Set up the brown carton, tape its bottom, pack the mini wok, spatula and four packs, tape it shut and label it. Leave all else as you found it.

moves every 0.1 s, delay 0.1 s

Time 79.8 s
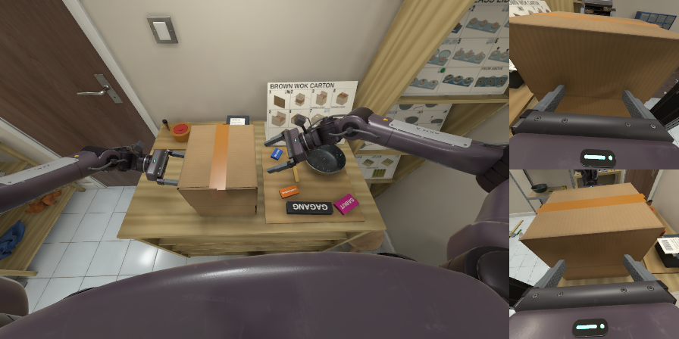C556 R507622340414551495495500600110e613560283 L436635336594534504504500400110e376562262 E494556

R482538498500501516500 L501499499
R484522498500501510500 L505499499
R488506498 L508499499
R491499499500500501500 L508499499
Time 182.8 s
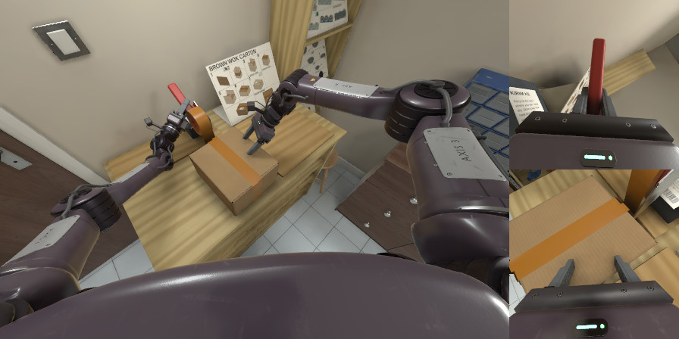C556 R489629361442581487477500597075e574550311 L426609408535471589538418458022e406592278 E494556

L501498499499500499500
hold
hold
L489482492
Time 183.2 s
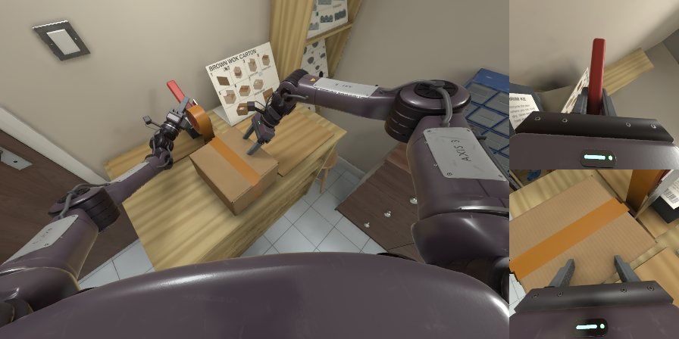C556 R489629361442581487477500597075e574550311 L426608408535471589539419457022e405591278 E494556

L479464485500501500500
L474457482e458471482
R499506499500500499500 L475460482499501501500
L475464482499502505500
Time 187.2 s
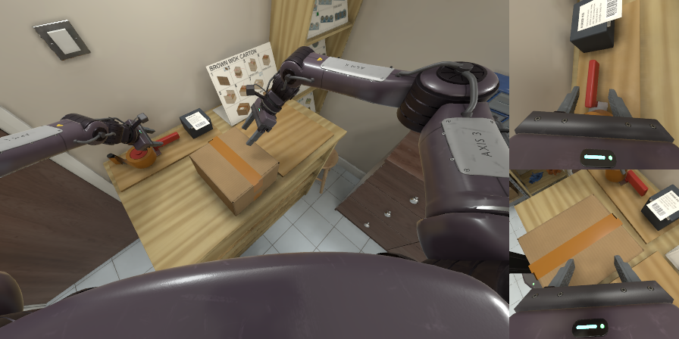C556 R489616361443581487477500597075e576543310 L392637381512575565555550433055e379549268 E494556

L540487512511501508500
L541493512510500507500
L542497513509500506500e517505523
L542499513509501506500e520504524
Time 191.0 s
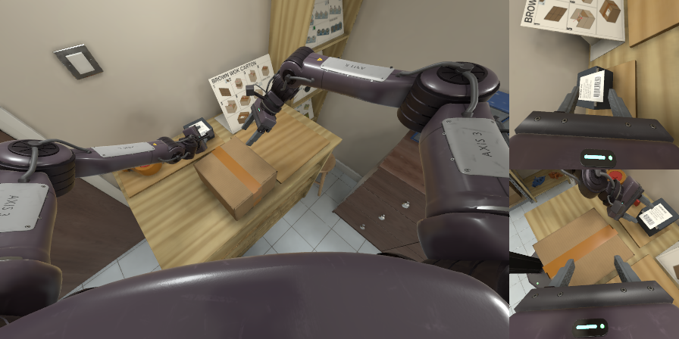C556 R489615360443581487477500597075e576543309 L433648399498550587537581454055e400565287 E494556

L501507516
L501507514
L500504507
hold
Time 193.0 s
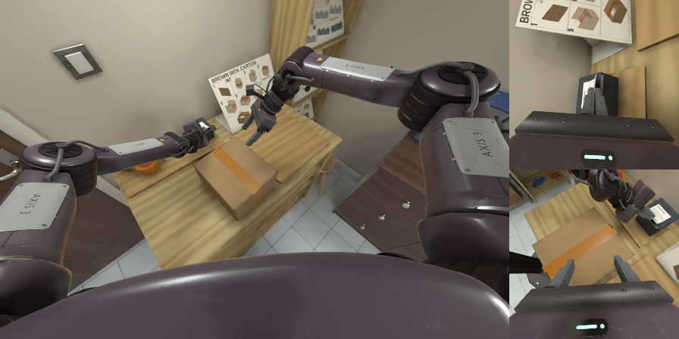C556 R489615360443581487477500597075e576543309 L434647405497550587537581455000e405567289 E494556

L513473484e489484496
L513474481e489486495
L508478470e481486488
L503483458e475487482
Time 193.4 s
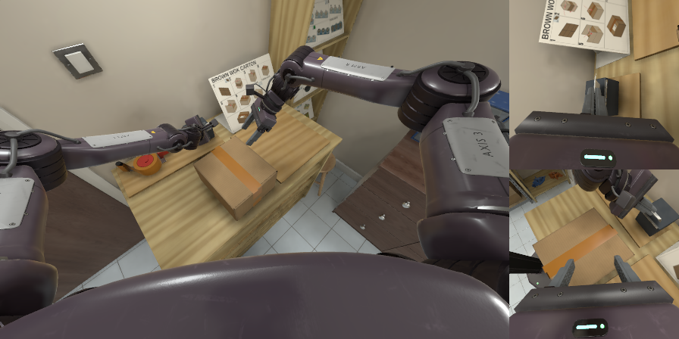C556 R489615360443581487477500597075e576543309 L440635398497550587537581455000e398558287 E494556

L502485451e474489479
L502485451e476490479
L503486451e480492479
R500501498500500500460 L505487452e482493480
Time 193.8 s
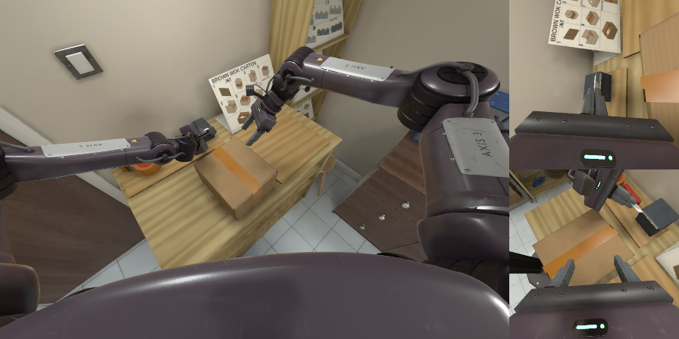C556 R489615360443581487477500597075e576543309 L441628378497550587537581455000e387553277 E494556

R493506493501495497460 L509489453e485496483
R485512487503491494460 L514490453500499500500e491498488
R480513486503489492500 L520493455
R481514485503489492500 L526495458500498500500
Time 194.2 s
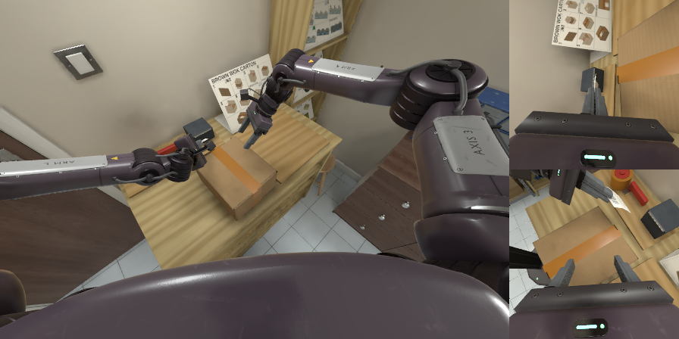C556 R485618358448584484470499595075e571542311 L445623357497550587538581455000e379550269 E494556

R481513485503489492460 L532499463500497500500
R484512487503490493500 L538502467500497500500
R491507492502494496500 L540503468500497500500
L538502471
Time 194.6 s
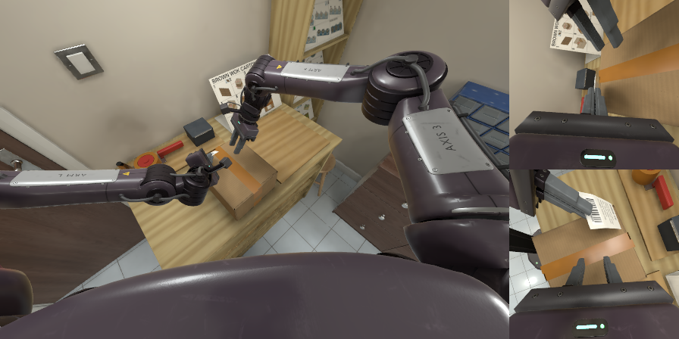C556 R477625352461590480455500589035e557541313 L459622341494550586539581456000e383558273 E494556

L524501482501499500500
L509500493
hold
hold
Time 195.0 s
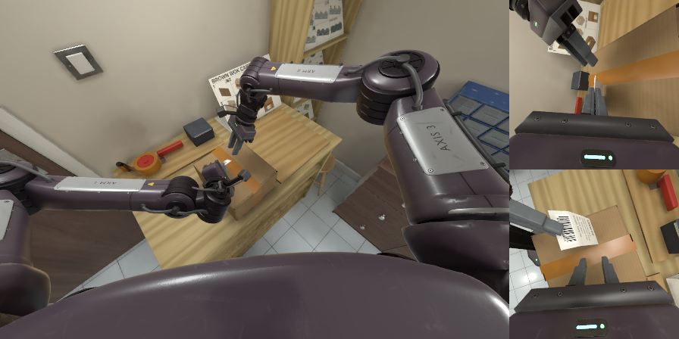C556 R476625352462591480453500588028e555541313 L469623333492549587540581458000e389566278 E494556

hold
hold
hold
hold
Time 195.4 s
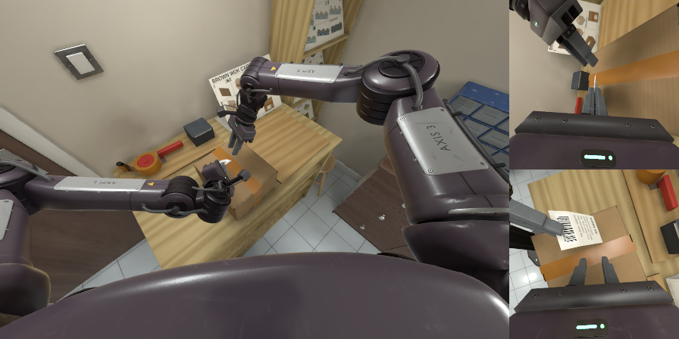C556 R476625352462591480453500588028e555541313 L469623333492549587541581457000e389566278 E494556

hold
hold
L501500499
hold
hold
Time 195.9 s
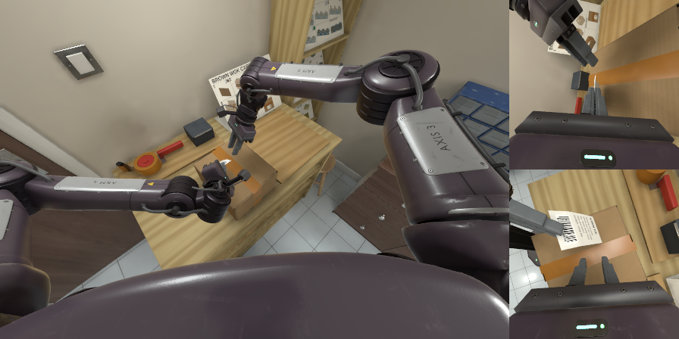C556 R476625352462591480453500588028e555541313 L469623333492549587541581457000e389566278 E494556

hold
L501506499499500501500
R499501497 L502514498
R489507488 L506517494
R479514478 L510517490
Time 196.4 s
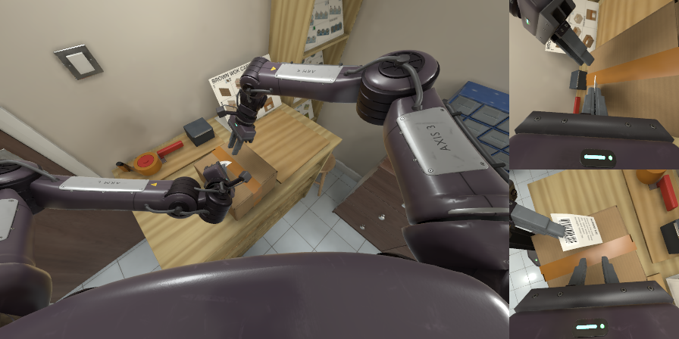C556 R476626351462591480453500588028e555541313 L469626333492550586540581457000e391566279 E494556

R475518474 L509519488500499500500
R476520475 L507520490
R483527481 L506522493
R490531489 L504521495
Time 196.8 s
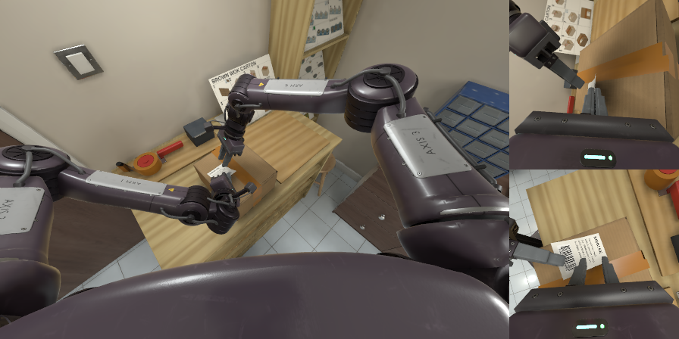C556 R465633341463591480453500588028e551547313 L473635329491550586540581457000e399565286 E494556

R496526495 L503513497
R500517498 L502504499500500500511
R501508498
R501505498501499499500
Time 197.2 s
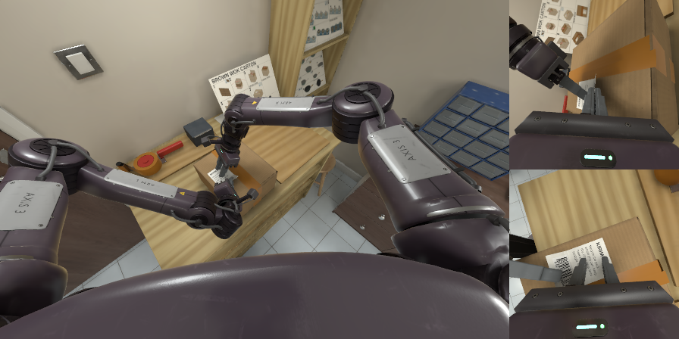C556 R462644339462590480453500588029e548553313 L474641328491550586540581457000e404565290 E494556

hold
L502498497
L507492491
R502503498 L514486486
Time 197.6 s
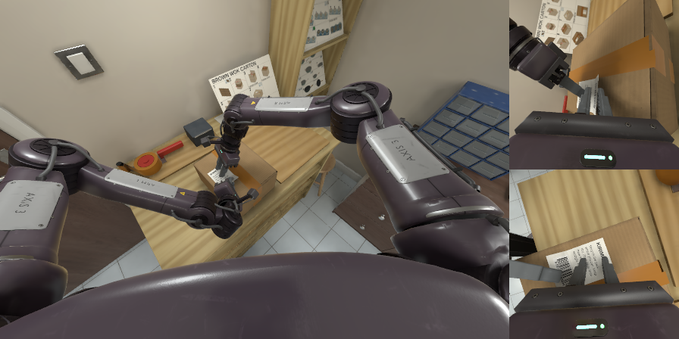C556 R462644339463591480452500588029e547553313 L474641328491550586540581457012e404565290 E494556

R502496497 L520483486
R505487494e507491500 L524483487
R513481486e520487501 L527482487
R521485478e529492500 L527483487
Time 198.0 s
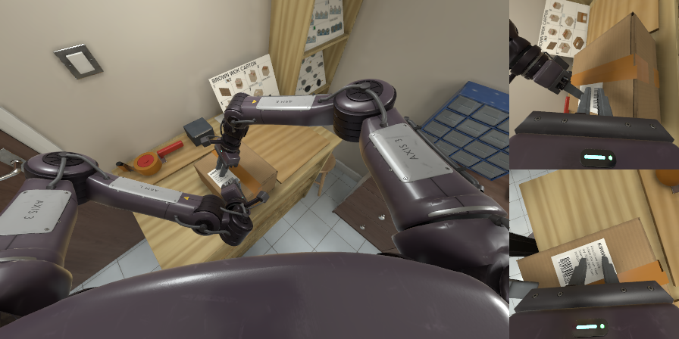C556 R463642338463591480452500588028e549551313 L483634322491550586540581457012e405574287 E494556

R517500483e519501501 L517490492
R508514492e503506500 L506496497500500500540
R500517498 L502496500500500500540
R498514500 L503493500500500500540
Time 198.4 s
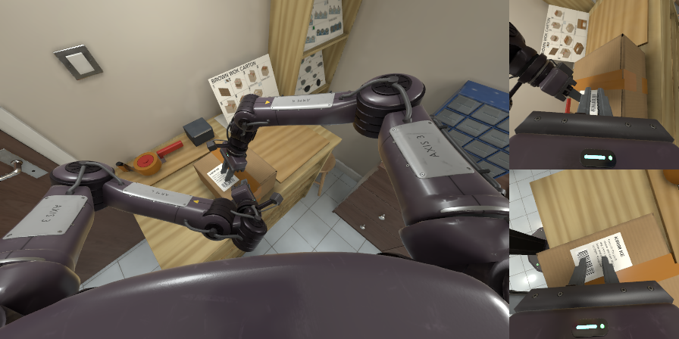C556 R469641332463591480452500588028e557550314 L489629319491550586540581457012e408580288 E494556

R499508499 L505490499500501500540
R500503498 L507490498501500500540
R500491498 L506491500501500500540
R501477500500500500540 L506492500500500500526
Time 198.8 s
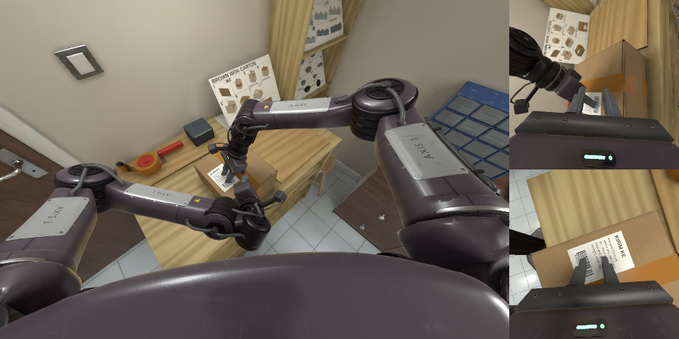C556 R469644332463591480452500588028e556551314 L492626319491550586540581457040e410581288 E494556

R506469512500501500540 L504494499
R513470522500500500540
R515471527500500500540
R515473528500500500540
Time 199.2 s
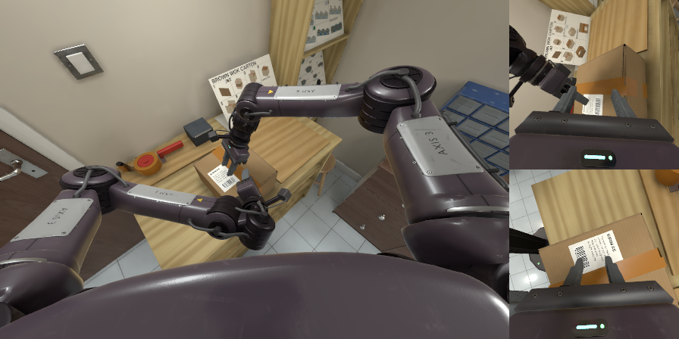C556 R472633337463591480453500588048e559545313 L494623319491550586540581457066e411583287 E494556

R515473528
R515473527
R515473527
R514475525
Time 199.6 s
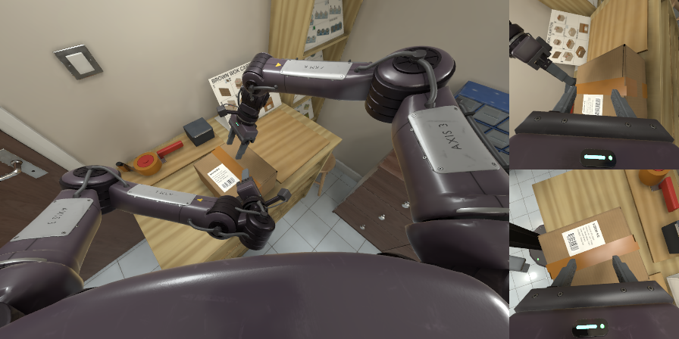C556 R478621350463591480453500588075e558538312 L494623319491550586540581457066e411583287 E494556

R508484514
hold
hold
hold
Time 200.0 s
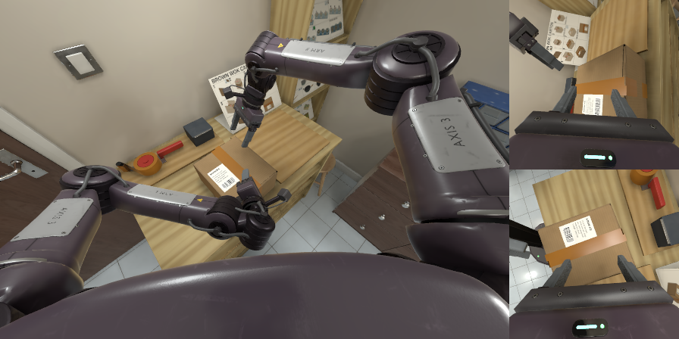C556 R482614358463591480453500588088e555535312 L494623319491550586540581457066e411583287 E494556

hold
hold
hold
hold
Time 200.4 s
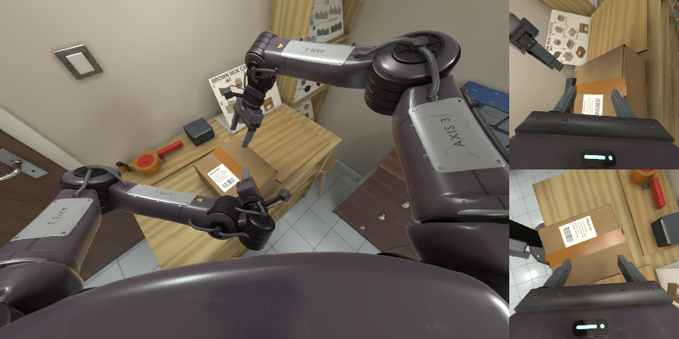C556 R482614358463591480453500588088e555535312 L494623319491550586540581457066e411583287 E494556

hold
hold
hold
hold
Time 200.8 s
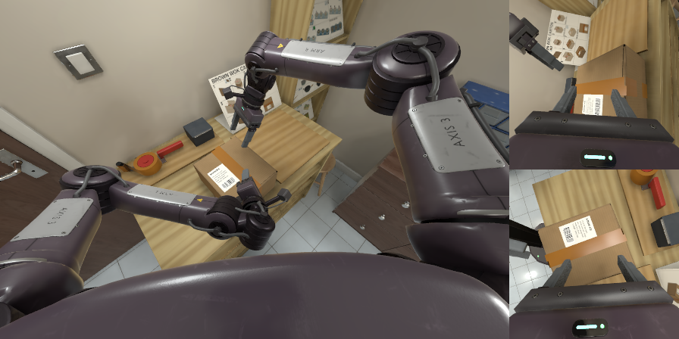C556 R482614358463591480453500588088e555535312 L494623319491550586540581457066e411583287 E494556

done
